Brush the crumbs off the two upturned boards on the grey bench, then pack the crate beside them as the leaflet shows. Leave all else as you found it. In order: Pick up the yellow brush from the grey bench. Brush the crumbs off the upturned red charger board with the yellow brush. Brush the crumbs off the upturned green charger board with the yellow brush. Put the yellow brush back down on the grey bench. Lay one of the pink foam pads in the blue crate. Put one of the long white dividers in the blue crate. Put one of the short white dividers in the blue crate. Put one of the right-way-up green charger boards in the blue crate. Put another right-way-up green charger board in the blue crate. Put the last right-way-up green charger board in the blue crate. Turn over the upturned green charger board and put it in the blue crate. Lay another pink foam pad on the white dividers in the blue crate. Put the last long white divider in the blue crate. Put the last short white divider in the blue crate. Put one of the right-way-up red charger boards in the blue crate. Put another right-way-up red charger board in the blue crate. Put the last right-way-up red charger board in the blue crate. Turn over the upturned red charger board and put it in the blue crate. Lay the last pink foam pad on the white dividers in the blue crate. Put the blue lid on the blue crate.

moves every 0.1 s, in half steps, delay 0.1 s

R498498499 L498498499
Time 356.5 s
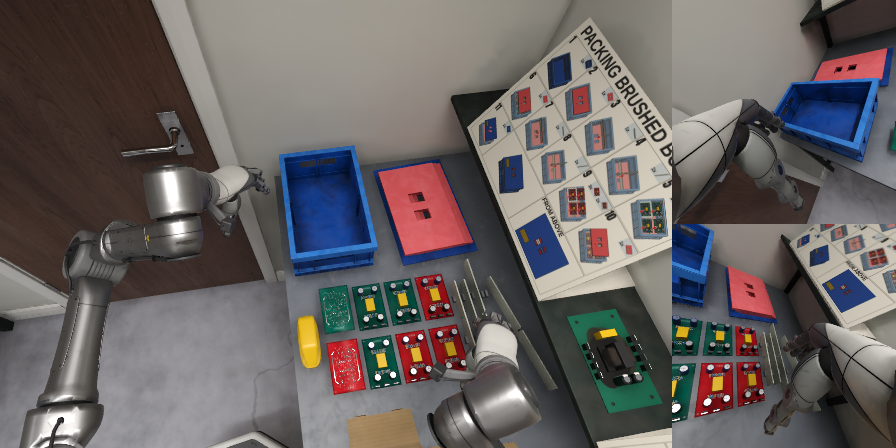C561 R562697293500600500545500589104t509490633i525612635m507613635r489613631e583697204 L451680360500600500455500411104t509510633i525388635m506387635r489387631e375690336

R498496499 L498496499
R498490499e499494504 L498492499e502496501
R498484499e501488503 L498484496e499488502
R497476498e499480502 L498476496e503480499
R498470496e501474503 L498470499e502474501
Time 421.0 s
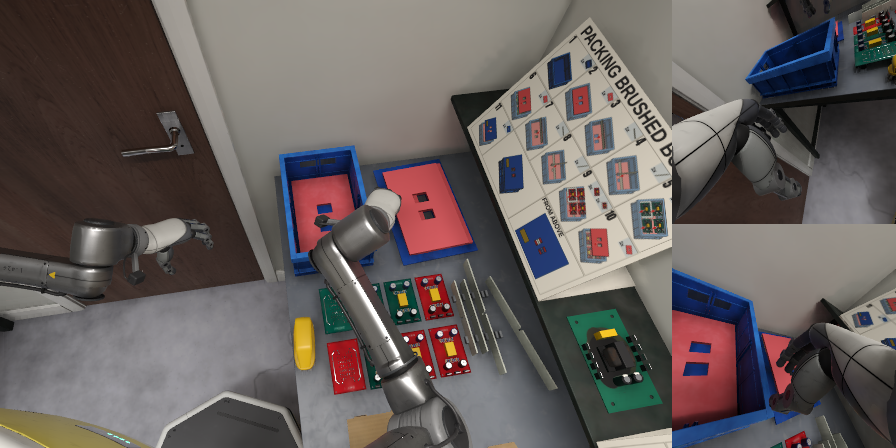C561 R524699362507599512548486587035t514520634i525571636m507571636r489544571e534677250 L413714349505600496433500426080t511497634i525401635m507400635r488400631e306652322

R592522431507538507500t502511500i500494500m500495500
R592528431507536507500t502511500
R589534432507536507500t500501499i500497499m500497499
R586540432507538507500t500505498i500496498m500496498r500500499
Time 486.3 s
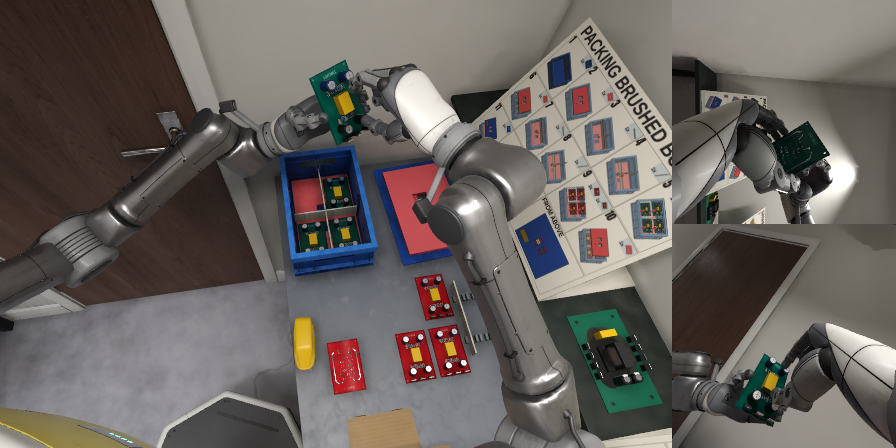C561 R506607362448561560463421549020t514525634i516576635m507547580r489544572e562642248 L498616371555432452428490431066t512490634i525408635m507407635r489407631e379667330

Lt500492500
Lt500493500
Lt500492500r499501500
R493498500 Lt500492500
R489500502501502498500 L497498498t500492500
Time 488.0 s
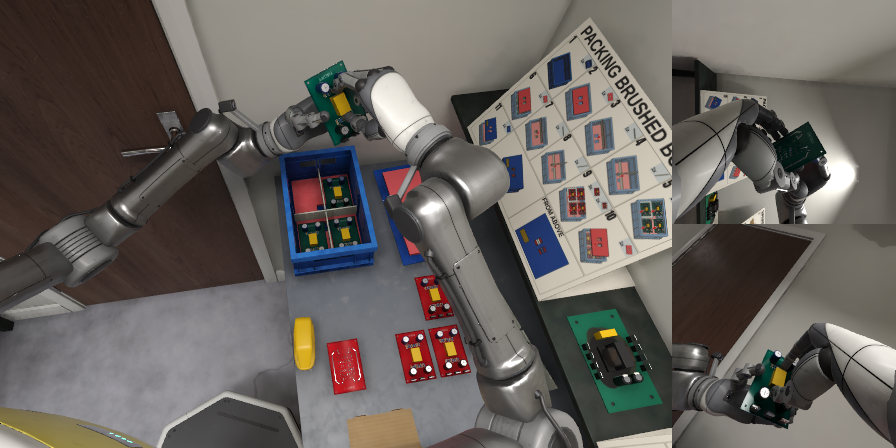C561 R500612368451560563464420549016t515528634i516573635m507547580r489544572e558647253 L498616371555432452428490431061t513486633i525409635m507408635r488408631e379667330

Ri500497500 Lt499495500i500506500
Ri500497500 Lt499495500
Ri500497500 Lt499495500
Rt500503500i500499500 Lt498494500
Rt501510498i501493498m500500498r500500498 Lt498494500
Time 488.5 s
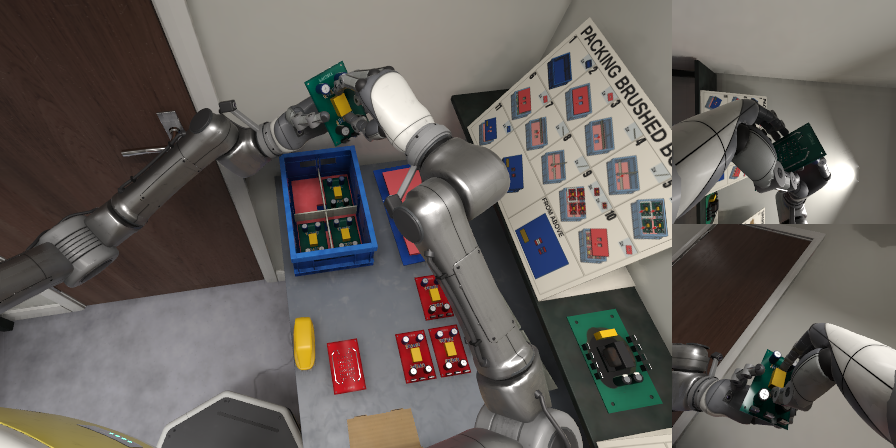C561 R500612368451560563464420549016t515526634i516570635m507547580r489544572e558647253 L498616371556432452428490431061t513486634i525410635m507409635r488408631e379667329

Rt501516497i502487496m500500496r500500497 Lt498494500
Rt501517496i502485495r500500497 Lt498494500r501502500
Rt501517496i502484495m500500497r500500497 Lt498494500
Rt500511497i501489497m500500497r500500497 Lt498494500
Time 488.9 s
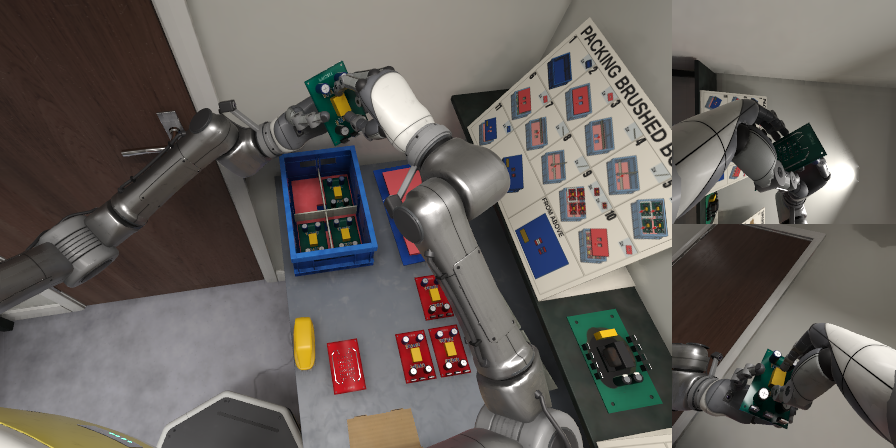C561 R500612368451560563464420549013t515529634i516569635m507547576r489544568e558647253 L498616371556432452428490431061t512486634i525410635m507409635r489408631e379667329

Rt500510498i501490498m500500497r500500497 Lt499496500i500504500m500503500r500501500
Rt501512497i502489497m500500497r500500497 Lt500498500i500501500m500501500
Rt501514496i502487496m500500497r500501497 Lt500500499i500499500m500499500r500499500
Rt501512497i502488497m500500497r500501497 Lt500501500
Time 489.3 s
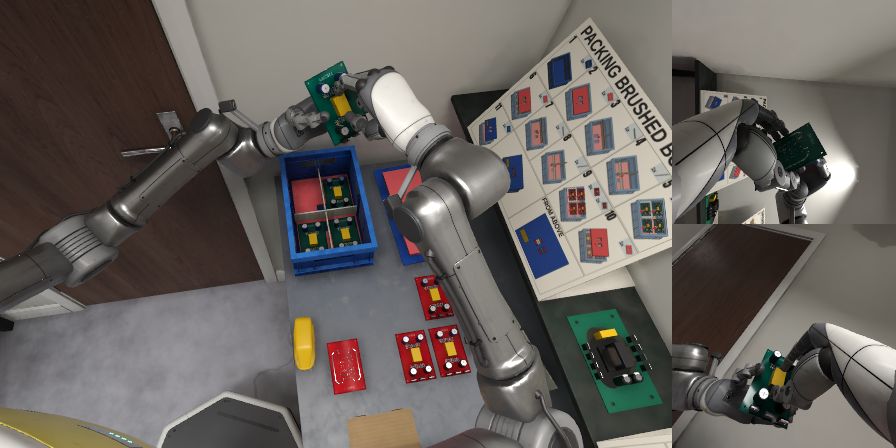C561 R500612368451560563464420549014t515528634i516570635m507547573r489544565e558647253 L498616371556432452428490431062t512487634i525410635m507408635r489408631e379667330

Rt500507499i501494499m500500497r500501497 Lt500501500i500499500m500499500r500499500
Rt500507499m500501497 Lt500501500i500499500m500499500r500499500
Rt500507499i501493498r500501498 Lt500503500i500497500m500497500r500497500
Rt500507498 Lt499507500i500494500m500494500r500493500
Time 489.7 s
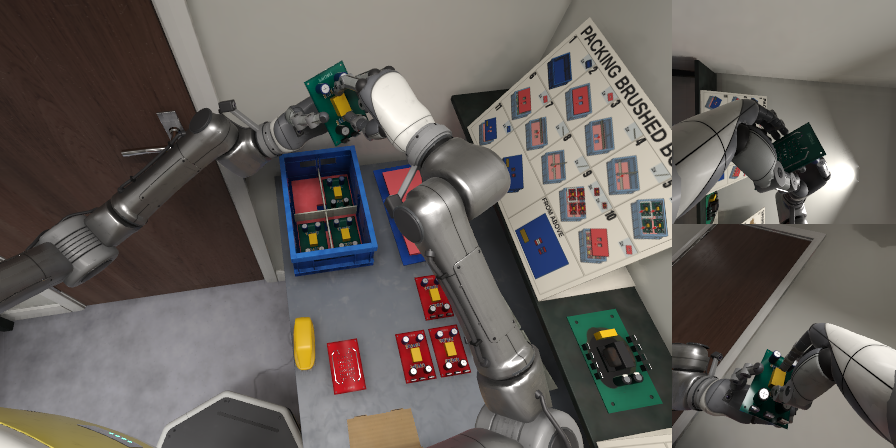C561 R500612368451560563464420549015t515528634i517570635m507548569r489545561e558647253 L498616371555432452428490431065t512489634i525407635m507406635r489406631e379667330

Lt499509500i500493500m500493500r500492500
L497498498r500495500
Lm499499500r500499500
Li499499500
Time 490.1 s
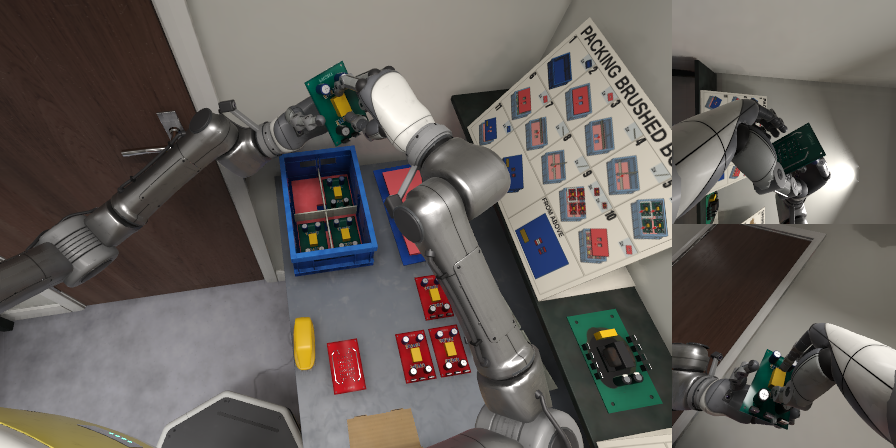C561 R500612368451560563464420549015t515527634i517569635m507548568r489546561e558647253 L498616371555432452428490431081t511497634i525400635m506400635r489399632e379667329

hold
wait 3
R502492494 L481516511
R503490492 L463538519502500501500
R501502496497502498500 L448560502508502506500
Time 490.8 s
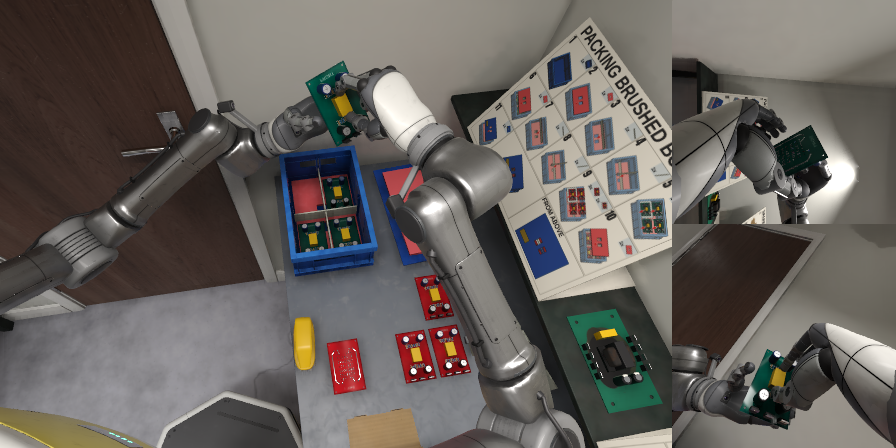C561 R501611367451560563464420549015t515527634i517569635m507548568r489546561e559646253 L495620373556433452428490431081t511498634i525400635m506401635r489400632e378668328

R492520504493504496500 L443572474516508508500
R482548517486508493500 L440576453522510510500e447526482
R474576528481512489500 L442576442525512512500
R469590535477514487500t501509498 L445574439527512513500
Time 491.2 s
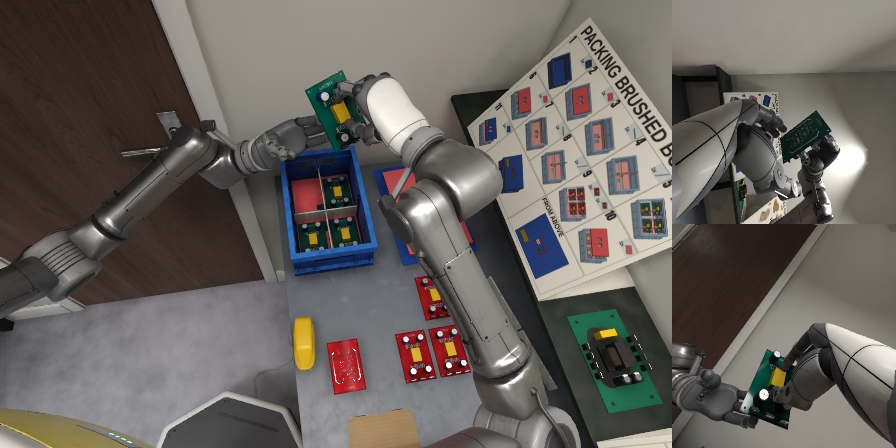C561 R499622371458568559463427558015t515527634i517569635m507548568r489546561e556649255 L483636365557444440425494434081t511498634i525400635m506401635r489400632e366674324

R468596537475514488500t501511498i501492498m500501500 L447574438527512513500
R467596535473516487500t501512497i501490497r500501500 L447574438527514513500
R467596535474516485500t501514497i501488497 L447574436527514513500
R467596535476516486500t501515497i502486496 L447574436527514513500e448508484
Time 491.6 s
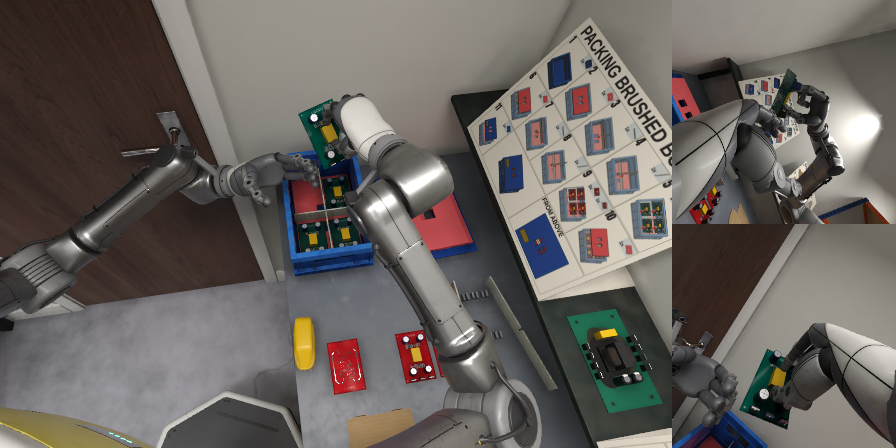C561 R493643378470582549464443574015t515528634i516569635m507549568r489547560e548656264 L473653352556462426420498440081t511498634i524400635m506401635r489400632e354678319

R468598537476516486500t501517496i502484495 L446572437527514513500e448504487
R467598538474516485500t501516496i503484495 L446574437527514513500e450502486
R467596538474516485500t501516496m500500499 L447574436527514513500
R468596537473516487500t501516496 L449574437527514513500
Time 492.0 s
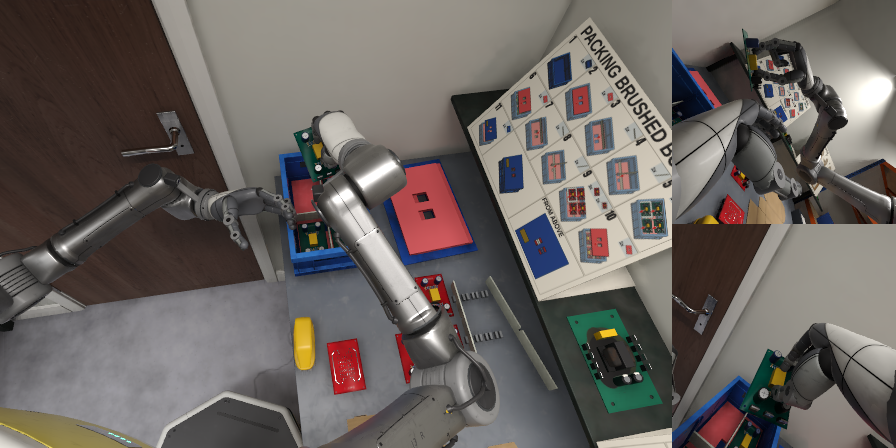C561 R488665386483592535469461587014t515529634i517569635m507549568r489547560e538662273 L461670339552482416415500447081t511498634i524400635m506401635r489400632e343679315

R470598538476514486500t501516496 L450572435527512513500
R470598538476514486500t501516496 L450574435527512513500
R470598538476516486500t501516496 L450574435526514515500
R470594538476516486500t501516496 L450574435524514514500
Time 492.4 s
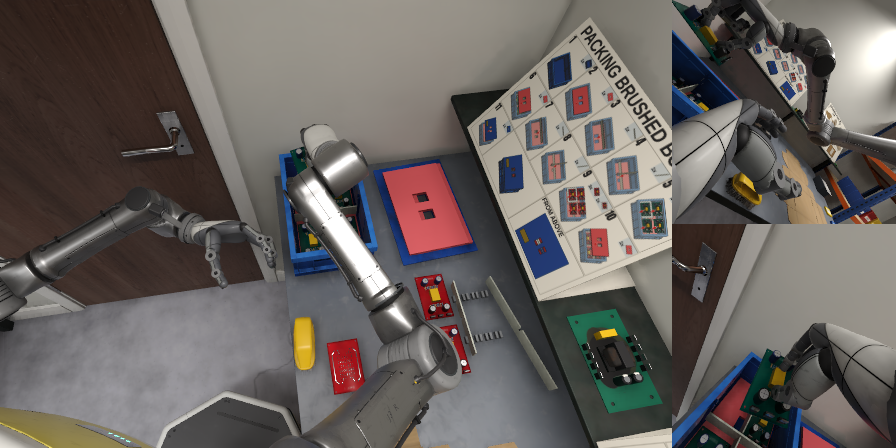C561 R482686394494598518476481595014t515529634i517569635m507549567r489547560e526665284 L451687325545503411411501455081t511498634i524400635m506401635r489400632e332680310

R471588536477514487500t501516496 L452570439525512512500
R474564531482510491500t501516496 L460556449521510509500e466494487
R479540524490508493500t501516496 L472540462514508507500
R487518516495504497500t501516496 L486522478508504506500
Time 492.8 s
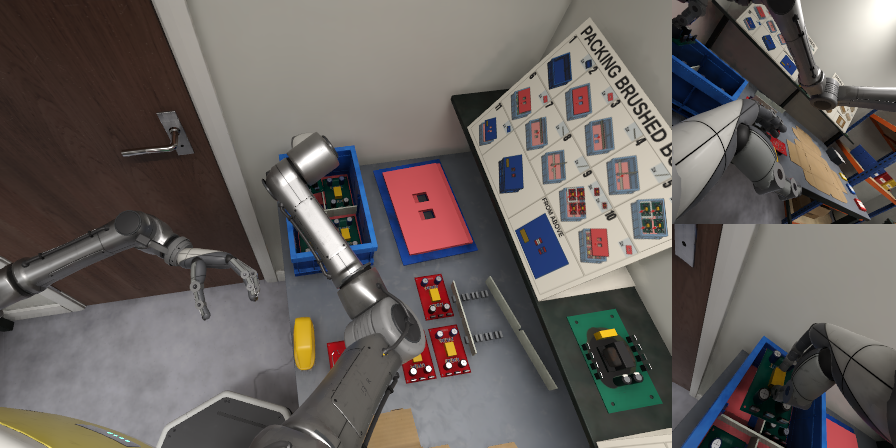C561 R477701401502600504483496598014t515529634i517569635m507549567r489547560e515665293 L442700315538519410408501461081t511498634i524400635m506401635r489400632e325679306

Rt501516496 L495508489
R500498500t501516496
Rt501511497i501489497
Rt500506499i500494499
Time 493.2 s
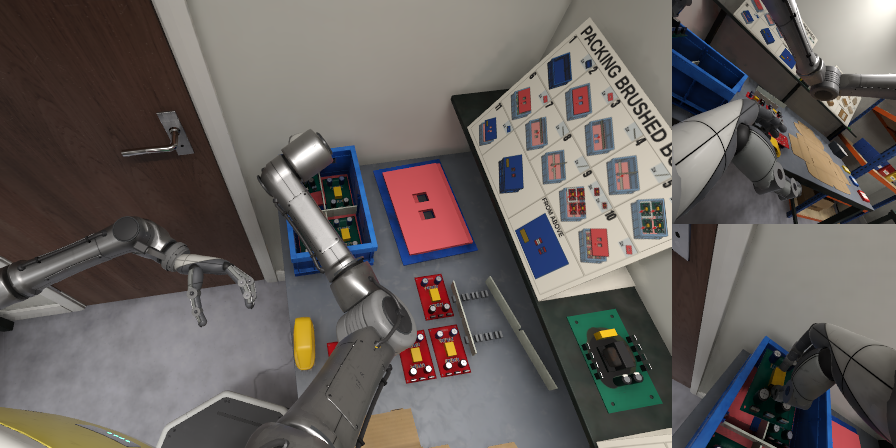C561 R476702402502600503483497599014t515529634i517570635m507549567r489547560e513665294 L441701314538520410408500461081t511498634i524400635m506401635r489400632e324679306

Rm500500501
Ri501493498
hold
R502498497 L501500498
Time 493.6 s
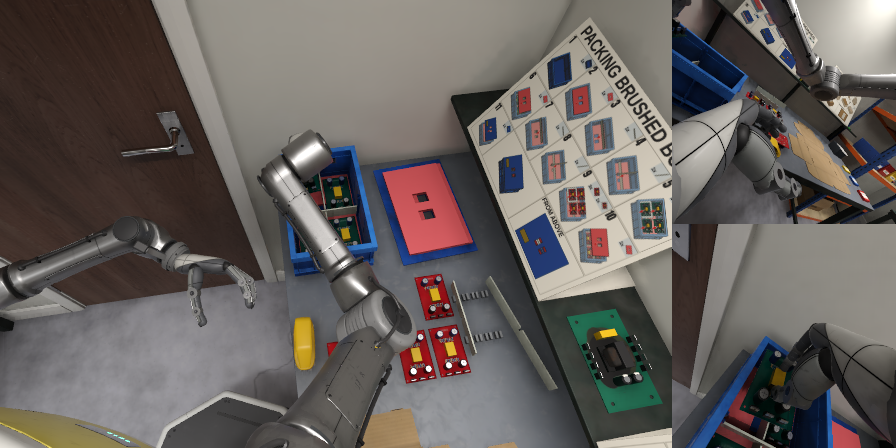C561 R476702402502600504483497599015t515528634i516570635m507549568r489547560e513665294 L441701314538520410408500462081t511498634i524400635m506401635r489400632e324679306

R505498496 L504500498
hold
hold
hold
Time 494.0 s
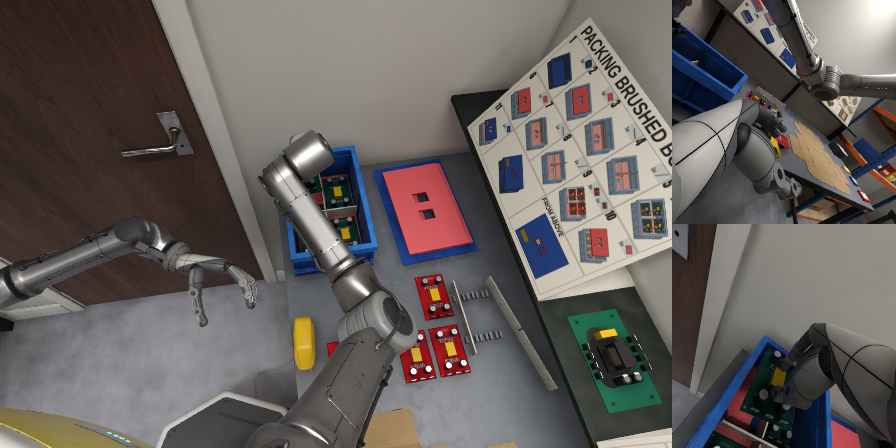C561 R477702402502600504483497599015t515528634i517570635m507549568r489547560e514665294 L442701314538520410408500462081t511498634i524400635m506401635r489400632e324679306

R501498498499502504500
R504500498499504509500
R504504498499504512500
R504504498499502512500
R504502501499502512500
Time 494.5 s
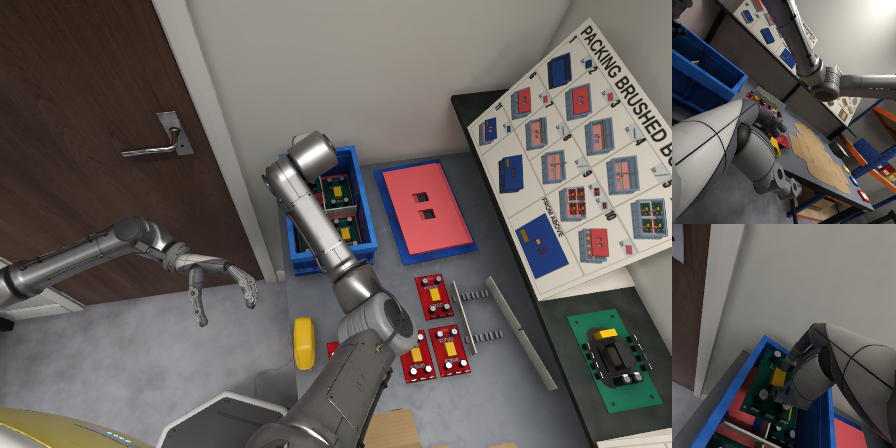C561 R477703402496600503486496599015t515528634i517570635m507549568r489547560e514666293 L441701314538520410408500462081t511498634i524400635m506401635r489400632e324679306

R504502501499504512500
R504502498502504511500
R504504498502504511500
R506504499499504512500
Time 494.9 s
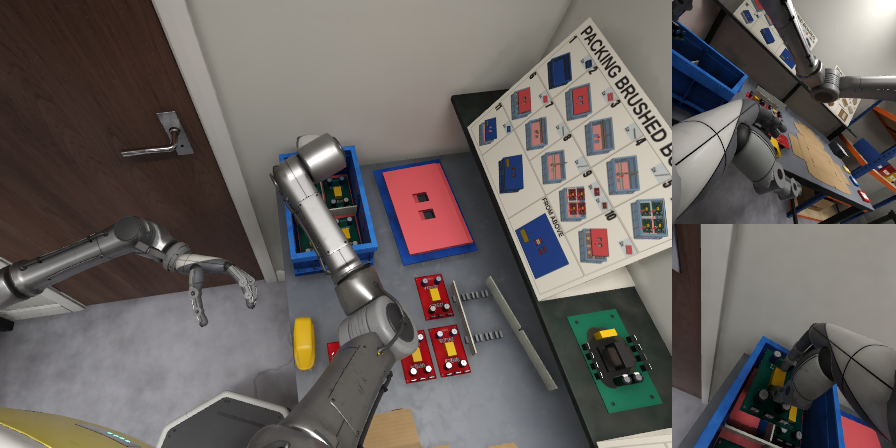C561 R478703402488599504488495599015t515528634i517570635m507549568r489547560e514667291 L441701314538520410408500462081t511498634i524400635m506401635r489400632e324679306

R503506499499502512500
R501528498
R501554498t501508498i501494499
R499576497t501509498i501493498
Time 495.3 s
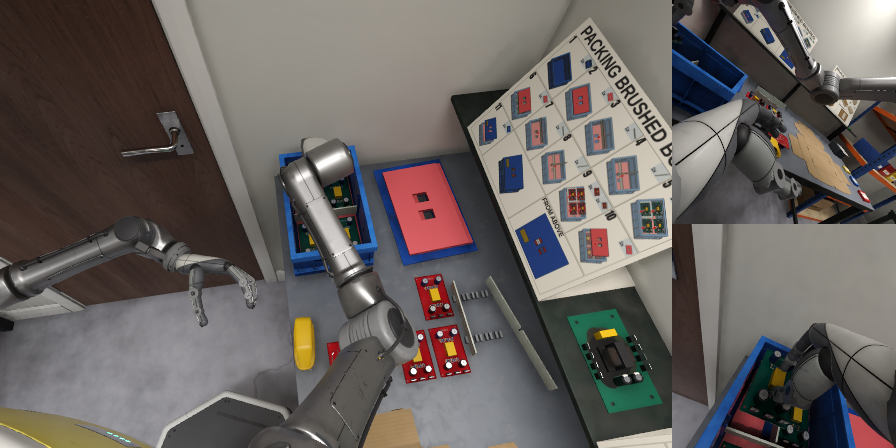C561 R478708402482598503490495599015t515528634i517570635m507549568r489547560e513669290 L441701314538520410408500462081t511498634i524400635m506401635r489400632e324679306

R501586496t501511498i501491498
R501578496t501511497i501489497
R501562498t501509498i501491498
R501538498t500503499i500497499
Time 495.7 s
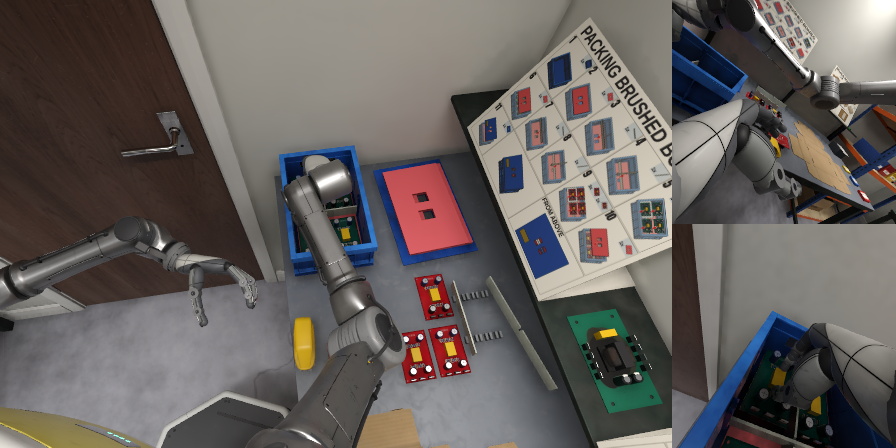C561 R478725402482598503490495599015t515529634i516570635m507549568r489547560e508672289 L441701314538520410408500462081t511498634i524400635m506401635r489400632e324679306

R499518497t500499500i501500500
R501508496t500499500i501501500
Rt500499500i501501500
Rt500499500i500501500
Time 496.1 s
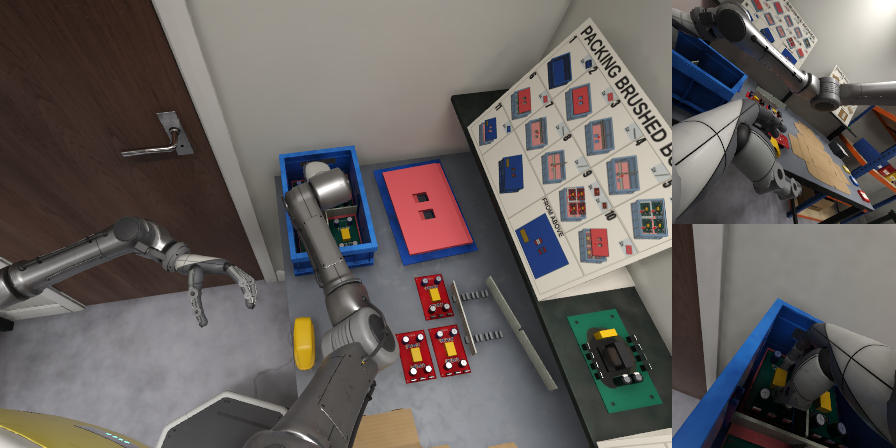C561 R478728402482598504490494599017t515527634i517571635m507549568r489547560e507672289 L441701314538520410408500462081t511498634i524400635m506401635r489400632e324679306

hold
R502498497t499497500i499502500
R502478497t499496500i499504500
R502450497t499495500i499504500
R499418497501500496500t500498500i500503500m500499502r500499502
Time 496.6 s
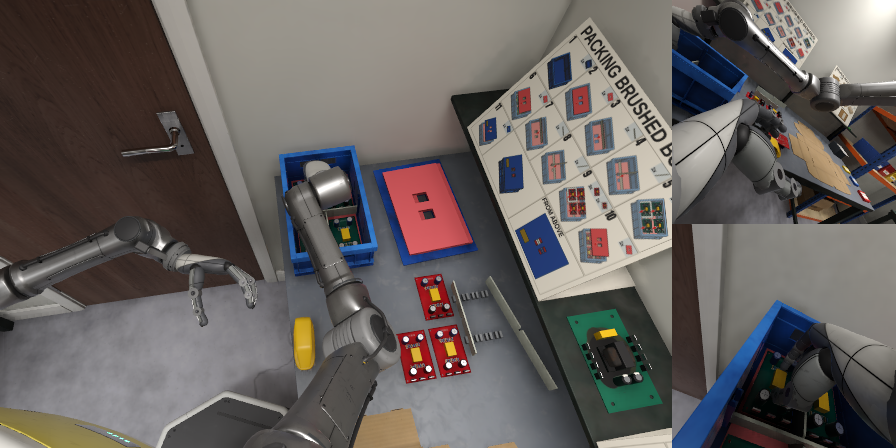C561 R478726402482598504490495599021t514524634i516574635m507549568r489547560e508672289 L441701314538520410408500462081t511498634i524400635m506401635r489400632e324679306

R499400497501498491500t500501500m500499506r500498505
R509396497502496487500m499498508r500497507
R527404496501496484500m499499508r500498507
R558432493500496486500m499500506r500499505
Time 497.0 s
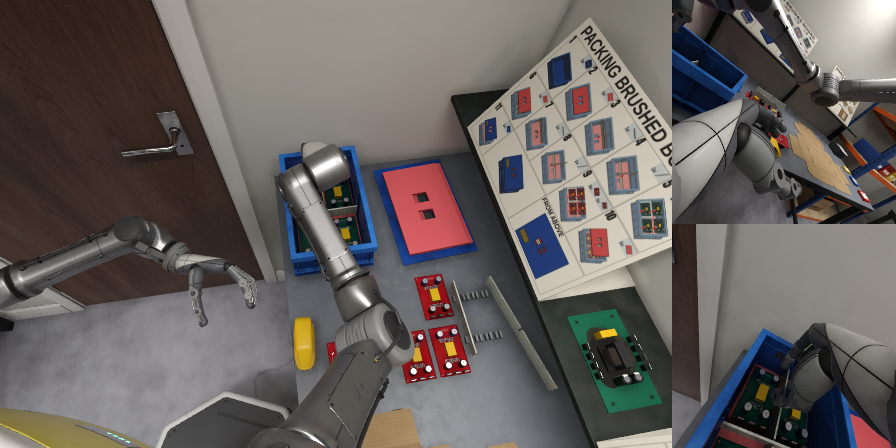C561 R480706402489599505488494599021t514524634i517576635m507547575r489544566e513669290 L441701314538520410408500462081t511498634i524400635m506401635r489400632e324679306

R586462490500496486500m500500502r500500504
R602484489500496486500m500500502
R603494490502496487500e553472485
R603498490501496488500
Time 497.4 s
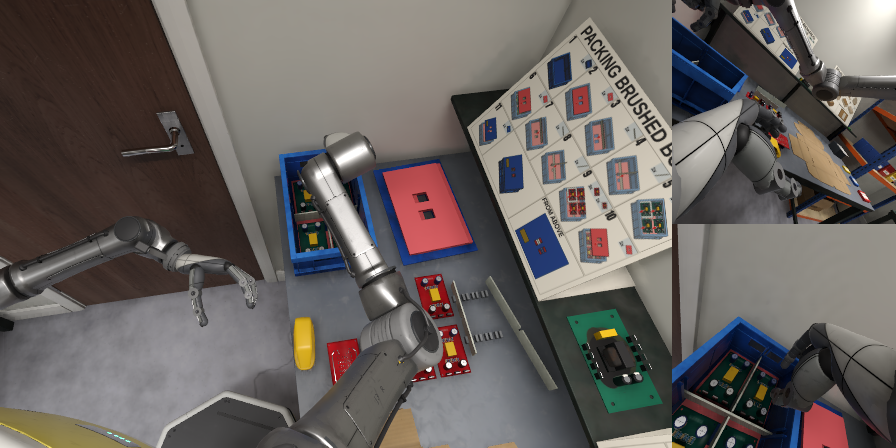C561 R498699400499600505485495599021t514525634i517577635m507546579r489544571e523663289 L442701314538520410408500462081t511498634i524400635m506401635r489400632e324679306

R603498490501496488500
R602506489502498487500
R600516487502498487500
R594532488502496487500
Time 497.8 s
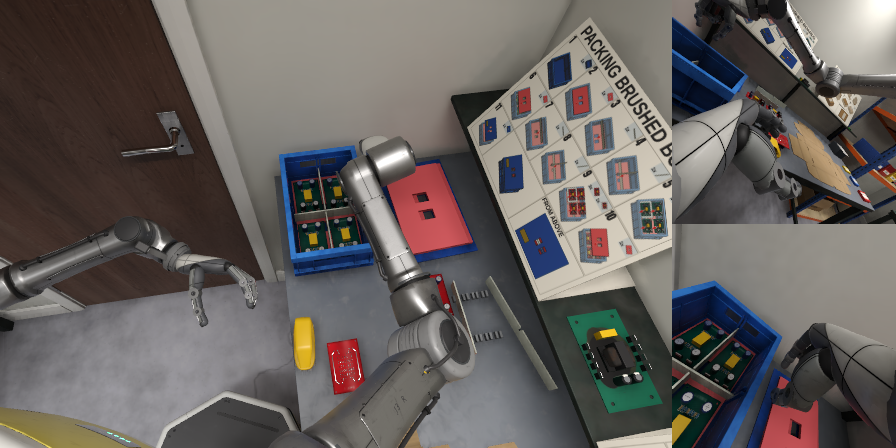C561 R523701398509599506482496598021t514525634i517577635m507546579r489544571e535658283 L442701314538520410408500461081t511498634i524400635m506401635r489400632e324679306

R590544491502496487500
R583558491502498487500
R579562490503498488500
R577566489504496486500
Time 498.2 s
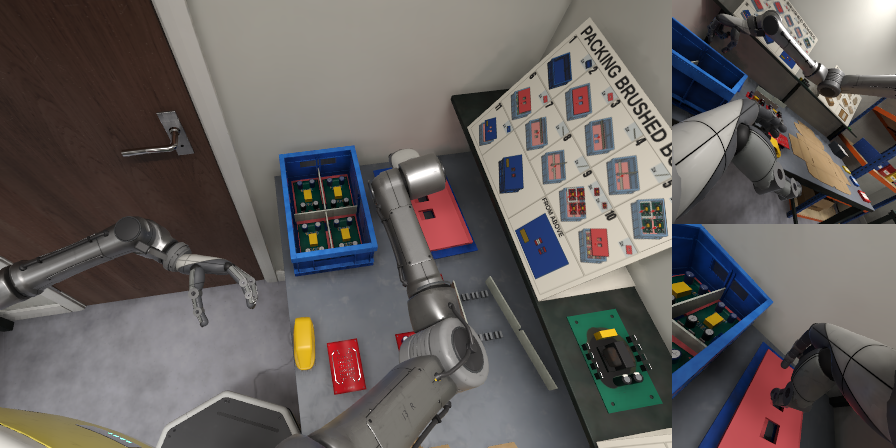C561 R542713396518598507479497598021t514525634i517577635m507546580r489544571e537657281 L442701314538521410408500461081t511498634i524400635m506401635r489400632e324679306

R572564490503496485500
R556552492502498489500
R539534495503500492500
R522516496
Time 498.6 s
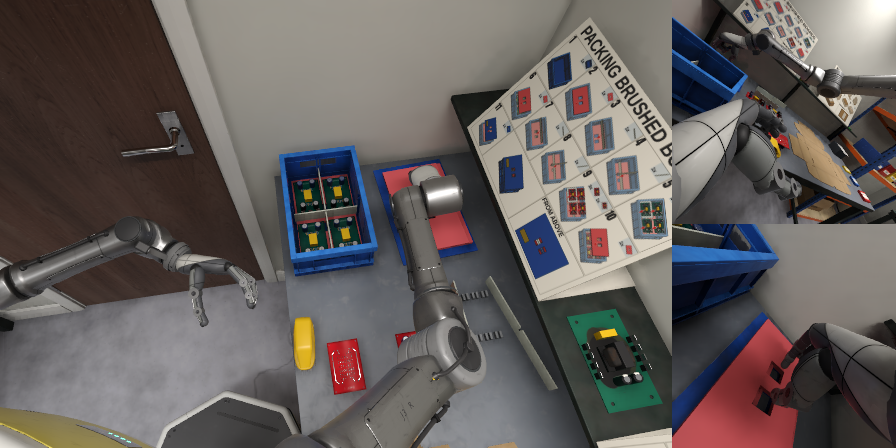C561 R554723395524597509477497597021t514525634i517577635m507546580r489544571e536658281 L442701314538521410408500462081t511498634i524400635m506401635r489400632e324679306

R507506497
hold
R497498498
hold
hold
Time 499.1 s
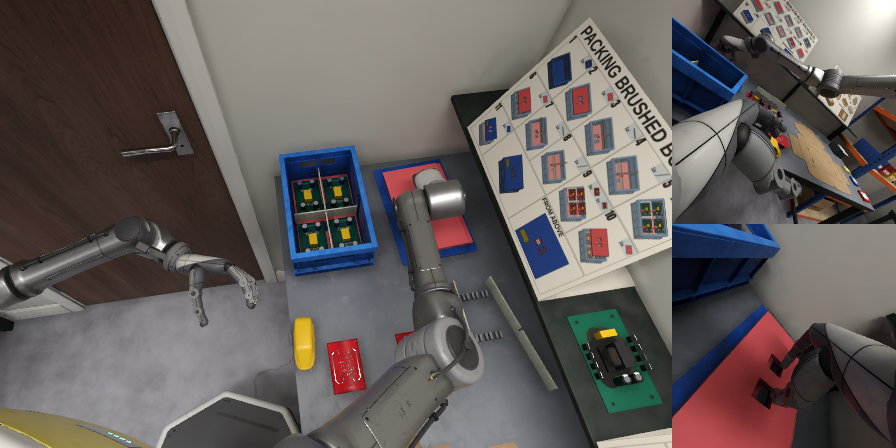C561 R556725395526596509477497597021t514525634i517577635m507546580r489544571e536658282 L442701314538520410408500462081t511498634i524400635m506401635r489400632e324679306

hold
hold
hold
R495496497
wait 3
R497508501
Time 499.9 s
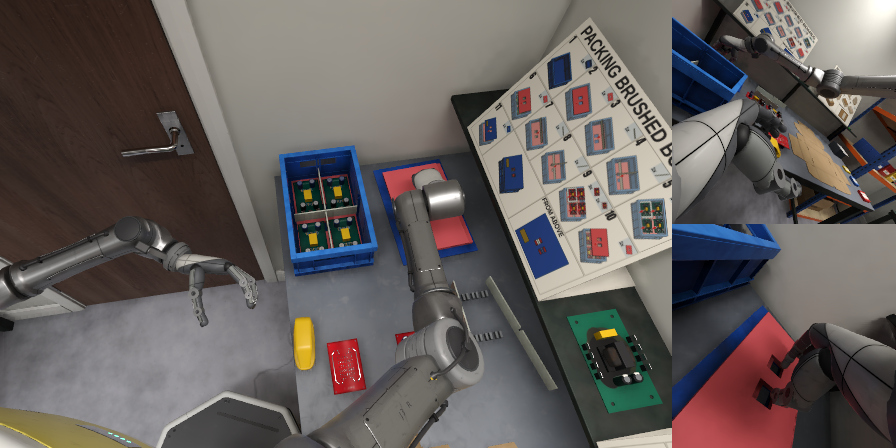C561 R556725395526596509477497597021t514525634i517577635m507546580r489544571e536658281 L442701314538520410408500462081t511498634i524400635m506401635r489400632e324679306

R498518503
R496520502
R497516501t500501500i499499500
R498512499t501504500i500496500
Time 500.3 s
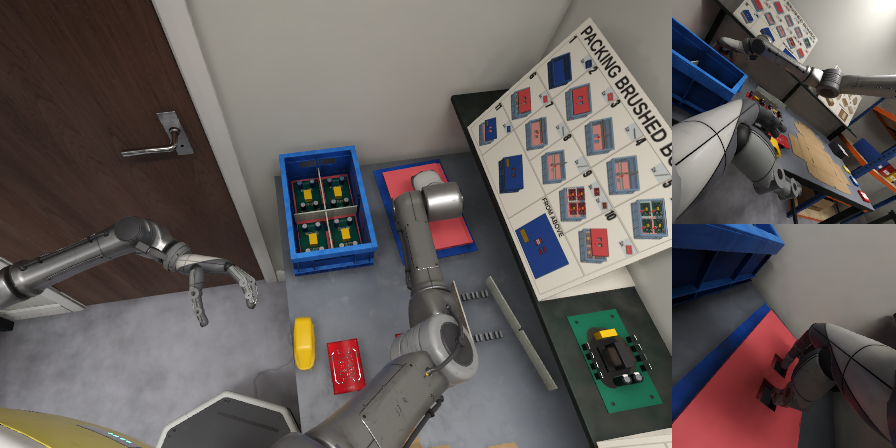C561 R555728396526596509477497597021t514525634i517577635m507546580r489544571e534659283 L442701314538520410408500462081t511498634i524400635m506401635r489400632e324679306

R498508499
R497504498t501504500i500495500
Rt501503500i500495500
R498498496i500495500
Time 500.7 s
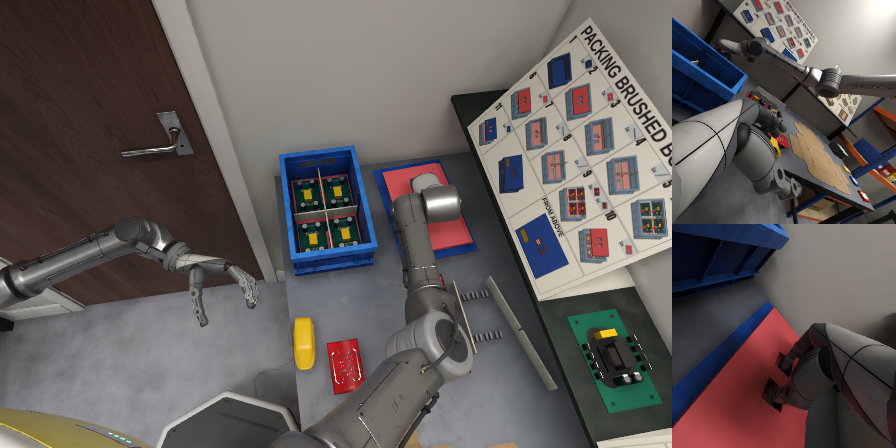C561 R555731396526596509477497597015t515529634i517573635m507546580r489544571e532659284 L442701314538521410408500462081t511498634i524400635m506401635r489400632e324679306

Rt500503501i500495500
Ri500495500
Rt501504500i500499500
Rt500503499i500495499
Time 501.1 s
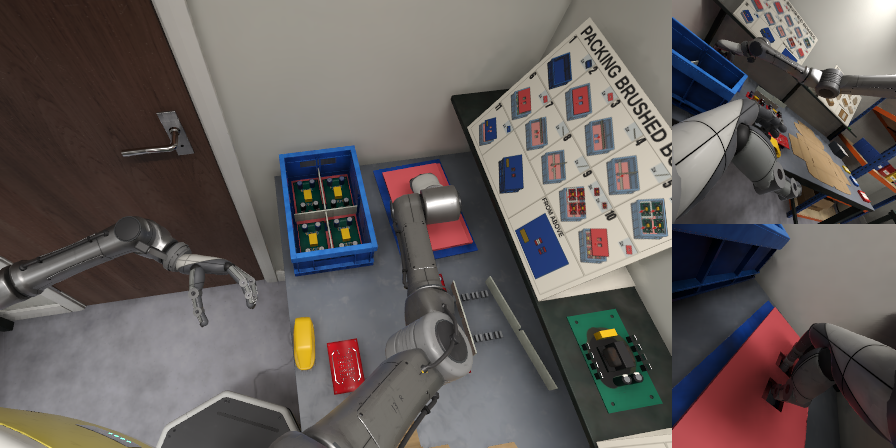C561 R555731396526596509477497597010t515531635i517569636m507547580r489544571e532659284 L442701314538520410408500462081t511498634i524400635m506401635r489400632e324679306

Rt500509497i501490497m500501498r500500498
R498494499t501513496i502485495m500500496r500500497
R495480497t501514496r500500497
R491460496t501515496i502485495m500500497r500500497
R477438494t501515496m500500497r500500497
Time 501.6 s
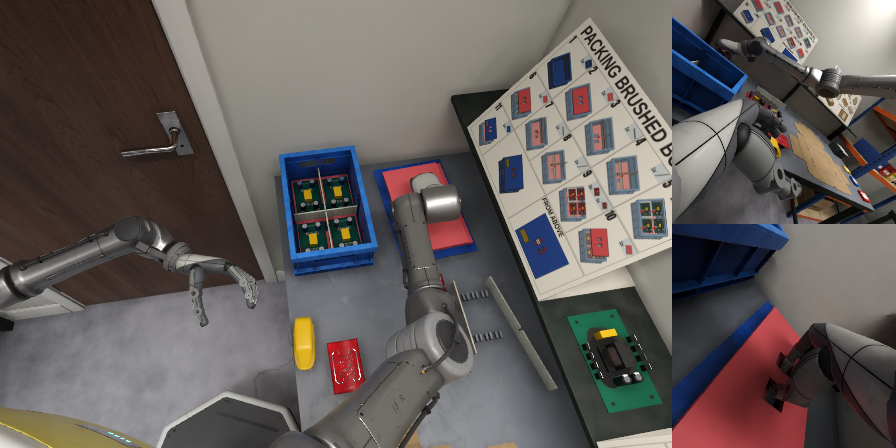C561 R555729396526596509477497597009t515532634i517567635m507547576r489544568e534659282 L442701314538520410408500462081t511498634i524400635m506401635r489400632e324679306

R467420492t501515496m500500497r500500497
R456408490500502500500t501515496i502486496m500500497r500500497
R451406491t501515496m500500497r500501497
R436418491497502501500t501515496m500500497r500501497
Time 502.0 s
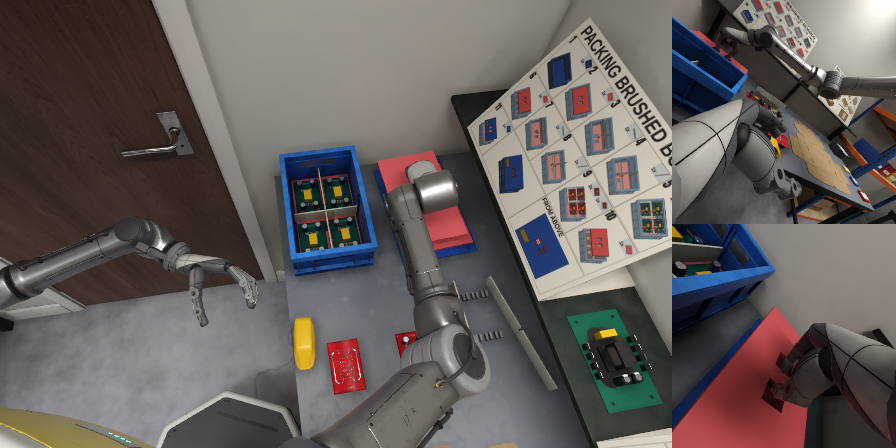C561 R549714395526596510478496597009t515532634i517566635m507547573r489544565e538658278 L442701314538520410408500462081t511498634i524400635m506401635r489400632e324679306

R423434489497504501500t501515496m500500497r500501497e502494504
R406460485t501515496m500500497
R397484484t501515496m500501498r500501498
R391498483499502502500t501515496m500501498
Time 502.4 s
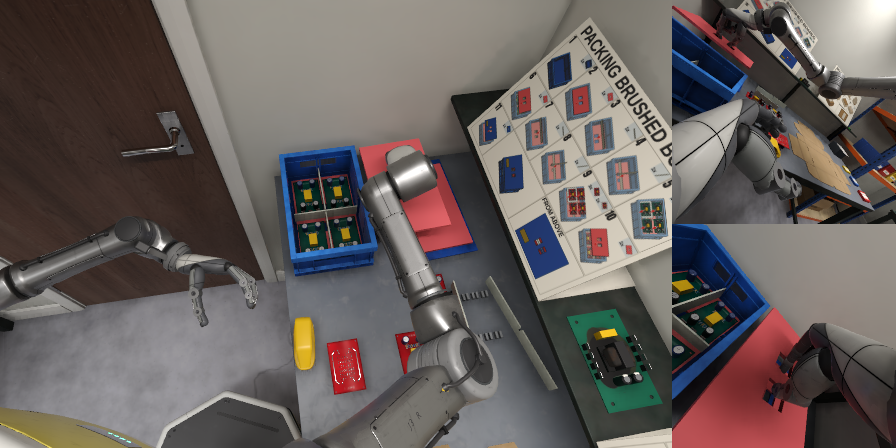C561 R531701392527596509480497598009t515532634i517567636m507547569r489545561e538660277 L442701314538520410408500462081t511498634i524400635m506401635r489400632e324679306

R393498484t501515496r499502499
R393498484500502500500t501515496
R393500484t501515496
R397502484500502500500t501515496
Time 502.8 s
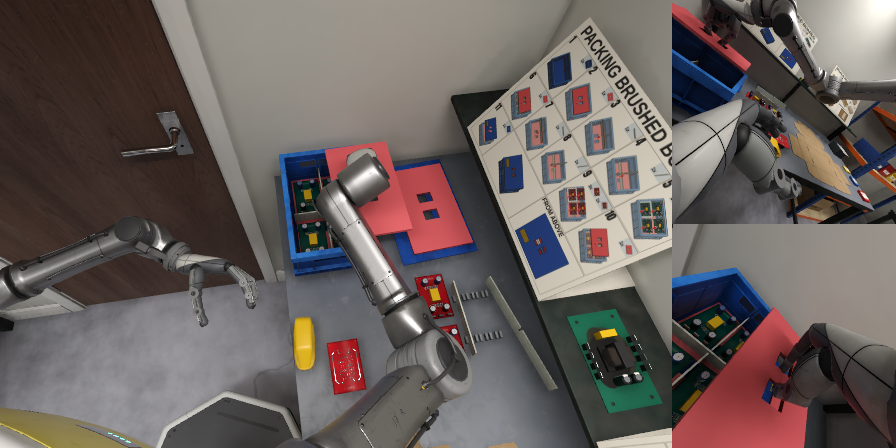C561 R509701389526596508482497598010t515532634i517567636m507548568r489547560e529666279 L442701314538520410408500462081t511498634i524400635m506401635r489400632e324679306

R409502485t501515496
R433508489t501515496
R457514493t501515496
R479512496t500515496
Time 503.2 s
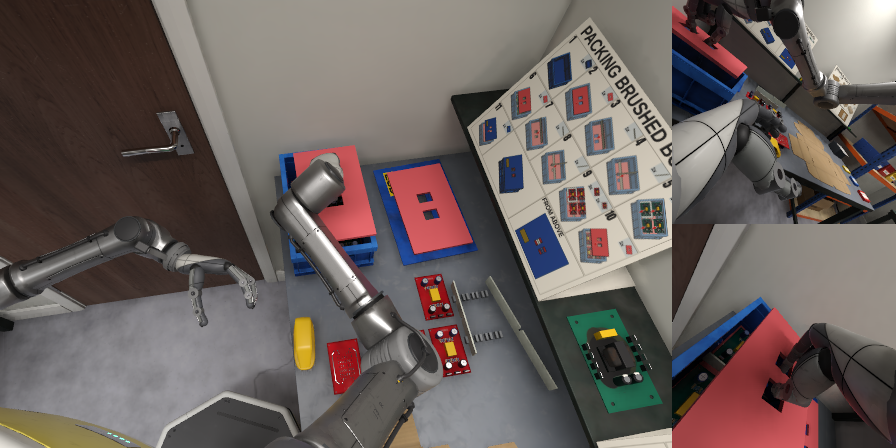C561 R492702387527596508482497598010t515532634i517567636m507548568r488547560e522671281 L441701314538520410408500462081t511498634i524400635m506401635r489400632e324679306

R491504496t500515495
R499498497500502500500t500515495
R499498497t500515496
R499498497500500500500t500515496
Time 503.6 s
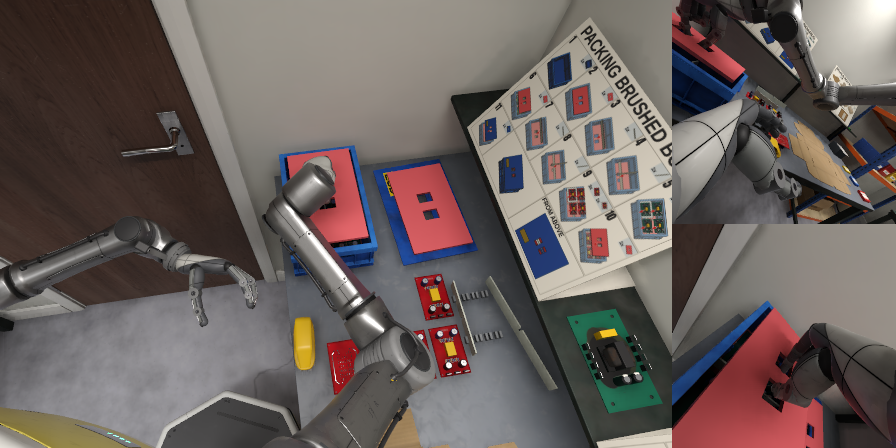C561 R490704387527596508483497598009t516532634i517567636m507548568r488547560e521671281 L442701314538520410408500462081t511498634i524400635m506401635r489400632e324679306

Rt500515496
R501500498t500515496
R501504498502500501500t500515496
R499512497504500501500t500515496
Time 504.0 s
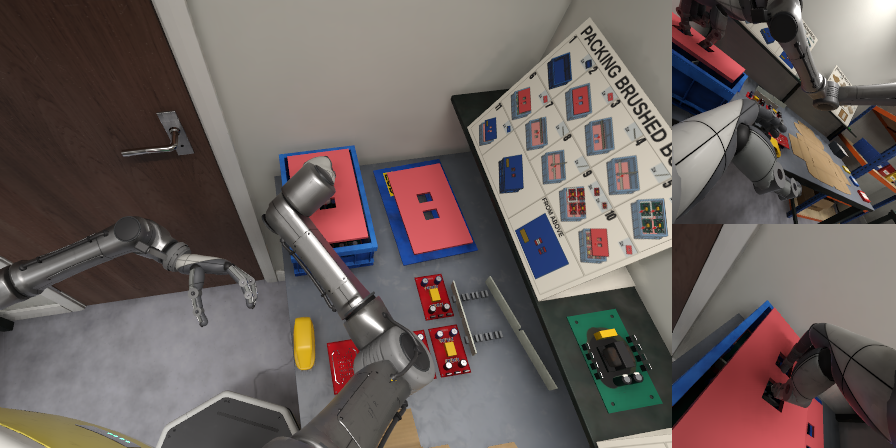C561 R490704387526596508483497598010t515532634i517567636m507548568r488547560e520672281 L441701314538520410408500462081t511498634i524400635m506401635r489400632e324679306

R498526496t500515496
R499542497t500515496
R499554497t500515496
R498558499t500515496
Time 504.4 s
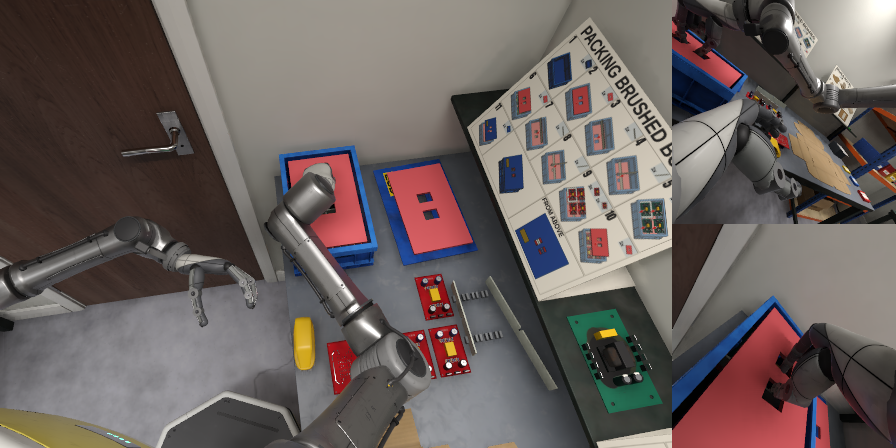C561 R490711387527596509483495598010t515532634i517567636m507548568r488547560e519674279 L441701314538520410408500462081t511498634i524400635m506401635r489400632e324679306

R499548497t500515496e490508493
R501532496t500511497i502489497e495504497
R502516497t500504499i501496499
R499508497t500499500i500501500
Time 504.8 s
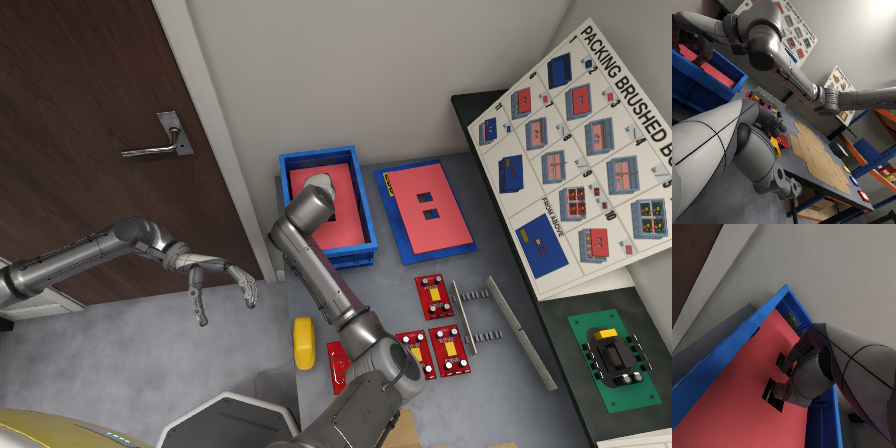C561 R490720387527596509483495598010t515532634i517567636m507548568r488547560e517676277 L441701314538520410408500462081t511498634i524400635m506401635r489400632e324679306

hold
Rt500499500
R501504498t500498500i500500499
Rt499496500i499502499
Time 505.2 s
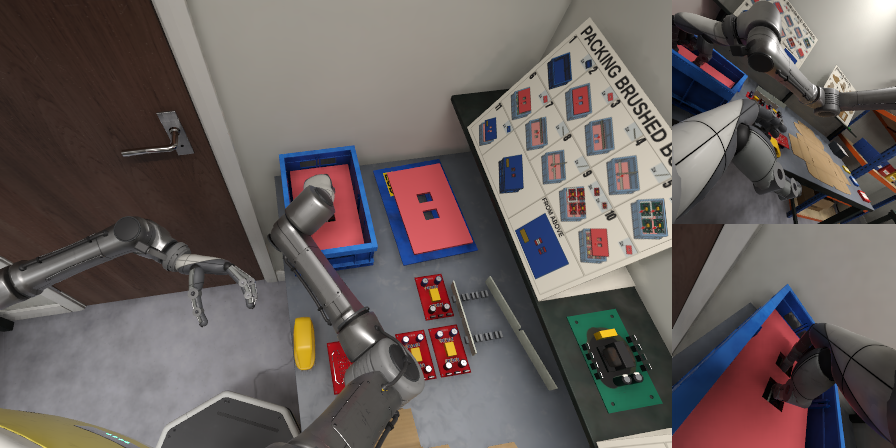C561 R490720387527596510483495598012t515531634i516569636m507548568r488547560e517676277 L441701314538520410408500462081t511498634i524400635m506401635r489400632e324679306

Rt499493500i500507499m500499503r500498503
R499500497t499492500i500508500m500499505r500499505
R499486497t498491501i500504501m500497506r500499506
R502472497t499492501m500499508r501499506
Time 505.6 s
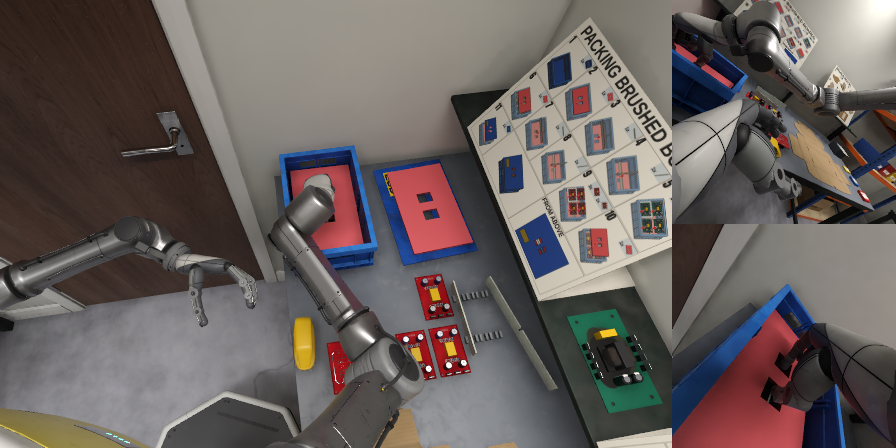C561 R490720387527596509483495598020t515526633i516576635m507547571r488546564e517676277 L441701314538520410408500462081t511498634i524400635m506401635r489400632e324679306

R501464498t500499500i500499500m500500507r501499505
R499468497t501504500m500502505r501498504
R499480497m500500502r500499503
Rm500501502
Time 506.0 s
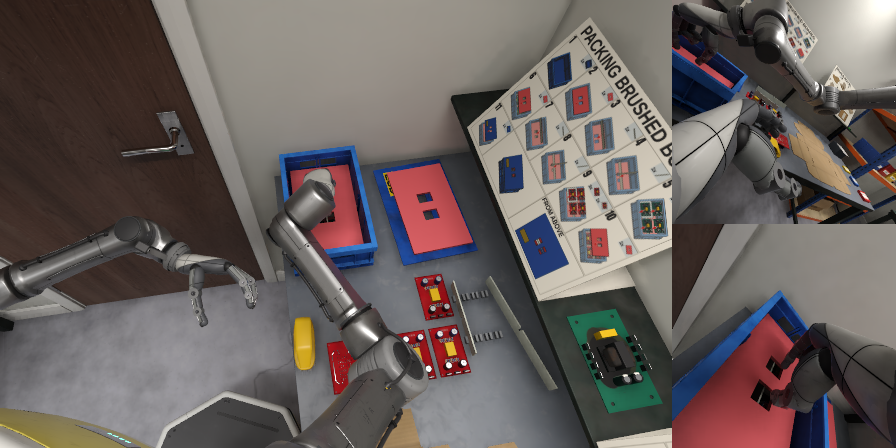C561 R490714387526596510483495598021t514525634i516576635m507547579r490544570e518675278 L441701314538520410408500462081t511498634i524400635m506401635r489400632e324679306

Ri500499500
hold
hold
hold
R501498498
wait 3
Rt500499500i500502500m500500501
Rt498491502i501512502m499500513
Rt496478502i504523502m497517539
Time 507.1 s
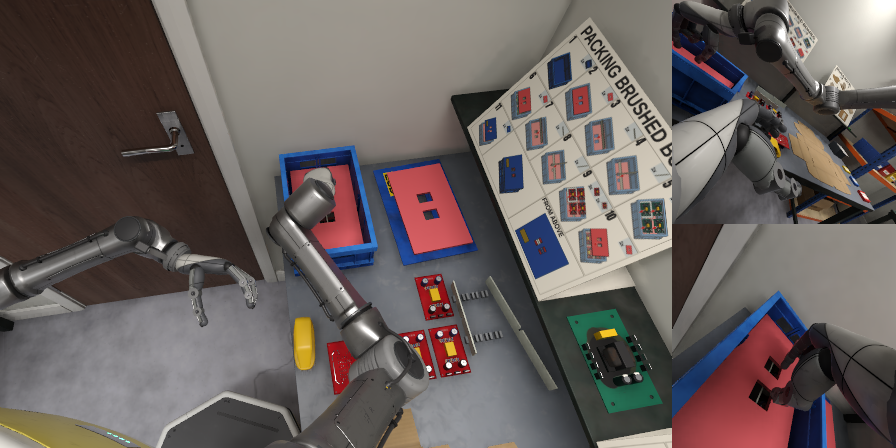C561 R490714387526596509483495598020t514525634i516576636m507547581r489544571e519675278 L441701314538520410408500462081t511498634i524400635m506401635r489400632e324679306

Rt495470499i506527500m497545550
Rt496473497i506524498m499561539
Ri506515498m502544517
Ri504508498m503524502
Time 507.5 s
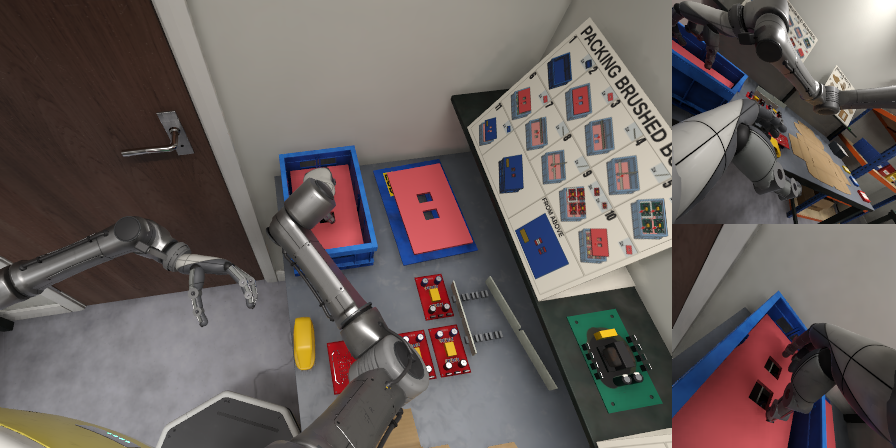C561 R490714387526596509483495598093t509494634i523608636m504596635r489544571e519675278 L441701314538520410408500462081t511498634i524400635m506401635r489400632e324679306

Rm502510500
hold
Rt500502500i500499500m500499500
R501482498t501506501i500494501m500493500
